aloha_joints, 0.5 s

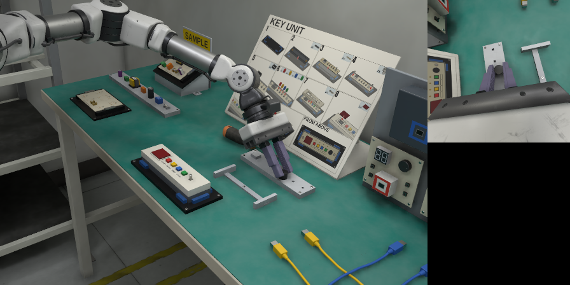R joints -27 87 105 90 66 39 41, 762 -315 31, 1 -67 -74, -100 -1 0, 19. Torso joints 640. Base. Camera 101 -936 602, 52 70 -49, 81 -59 2
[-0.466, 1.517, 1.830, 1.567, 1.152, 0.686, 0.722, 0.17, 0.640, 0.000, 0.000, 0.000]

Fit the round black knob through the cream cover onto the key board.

[-0.517, 1.582, 1.820, 1.677, 1.156, 0.677, 0.652, 0.08, 0.640, 0.000, 0.000, 0.000]
